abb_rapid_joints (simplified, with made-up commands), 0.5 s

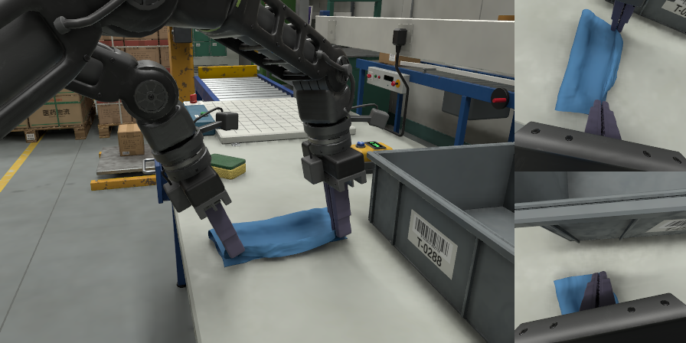R joints 5 45 -26 65 -7 55 32, 629 -467 24, 13 -16 -98, -78 -63 0, 2. L joints -51 66 -6 65 -11 41 4, 511 -322 28, 26 -31 -92, -77 -63 0, 2. Torso joints 520. Camera -27 -534 359, 89 29 -35, 31 -95 0
T_ROB_R: MoveAbsJ [5.0,44.9,-26.0,64.6,-7.2,55.0,32.0], v10, fine, tool0;
T_ROB_R: g_MoveTo 2.1;
T_ROB_L: MoveAbsJ [-51.4,66.5,-5.5,64.5,-11.0,40.7,4.0], v10, fine, tool0;
T_ROB_L: g_MoveTo 2.2;
Set_torso [520.3];

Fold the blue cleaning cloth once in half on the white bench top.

T_ROB_R: MoveAbsJ [5.3,45.2,-25.9,64.5,-7.1,54.8,31.9], v10, fine, tool0;
T_ROB_R: g_MoveTo 24.0;
T_ROB_L: MoveAbsJ [-51.5,67.0,-5.5,64.3,-11.0,40.5,4.0], v10, fine, tool0;
T_ROB_L: g_MoveTo 24.3;
